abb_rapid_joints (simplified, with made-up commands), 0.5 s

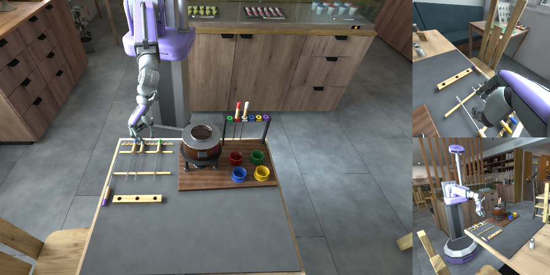R joints -21 79 21 -25 -52 93, 636 181 170, 23 40 -89, 62 -76 -19, 25, tips 15 28 122, 24 68 123, 6 68 123, -9 31 78, -18 32 70. Torso joints 697. Base. Camera 1221 511 841, -68 -11 -72, -18 98 3
MoveAbsJ [-21.0,79.2,21.0,-24.5,-52.0,93.3], v10, fine, tool0;
g_MoveTo 25.3;
Set_thumb [15.0,27.5,121.6];
Set_index [24.0,67.8,123.4];
Set_middle [5.8,67.8,123.1];
Set_ring [-8.6,31.2,78.0];
Set_little [-18.2,32.1,70.1];
Set_torso [696.9];
Set_base [0.0,0.0,0.0];

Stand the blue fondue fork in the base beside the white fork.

MoveAbsJ [-20.0,71.1,14.1,-38.0,-62.7,111.5], v300, fine, tool0;
g_MoveTo 25.5;
Set_thumb [14.8,27.4,121.6];
Set_middle [5.8,67.7,123.1];
Set_ring [-8.6,31.0,77.5];
Set_little [-17.9,32.4,70.6];
